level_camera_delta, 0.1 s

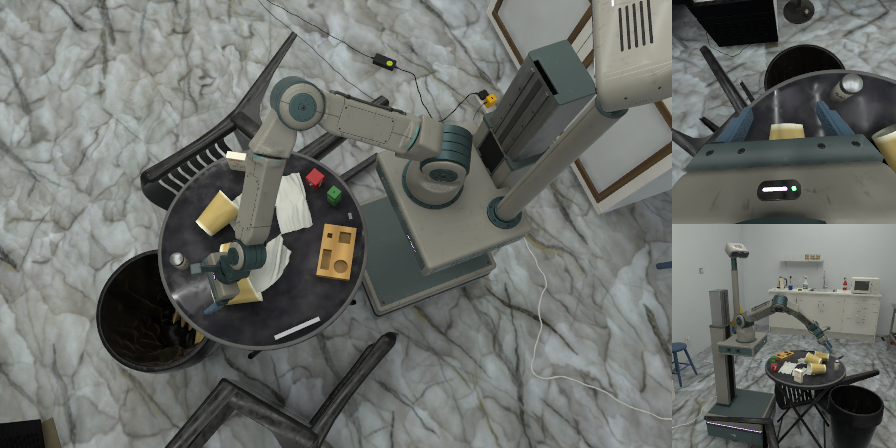R -325 1241 231, -60 76 -23, -35 1 94, 92. Base. Camera 2058, 1 95 32, 100 -1 0

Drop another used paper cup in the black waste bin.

R553490515504502490500 B500500500
